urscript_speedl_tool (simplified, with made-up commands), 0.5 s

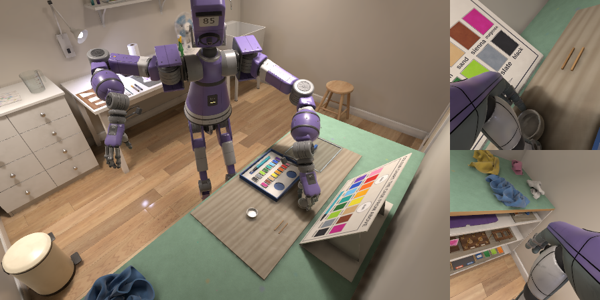R -441 667 752, 0 100 0, -15 0 -99, 96, tips 15 -12 123, 21 106 124, 4 106 125, -13 107 122. L 304 827 621, 0 100 0, -24 0 97, 34, tips 15 -13 124, 15 -80 125, 6 -44 74, -10 -41 66. Base. Camera 854, -2 65 76, 100 3 0

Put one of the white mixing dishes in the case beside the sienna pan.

right: speedl(in_tool([0.000, 0.000, 0.000, 0.00, 0.00, 0.00]), a=5)
right: rq_move(0)
right: set_thumb([0.000, 0.000, 0.000])
right: set_index([0.000, 0.000, 0.000])
right: set_middle([0.000, 0.000, 0.000])
right: set_ring([0.000, 0.000, 0.000])
left: speedl(in_tool([0.000, -0.001, -0.001, 0.00, 0.00, 0.00]), a=5)
left: rq_move(226)
left: set_thumb([0.000, -0.021, -0.002])
left: set_index([0.000, 0.018, -0.002])
left: set_middle([0.000, 0.000, -0.002])
left: set_ring([0.000, -0.001, -0.003])
set_base([0.000, 0.000, 0.000])
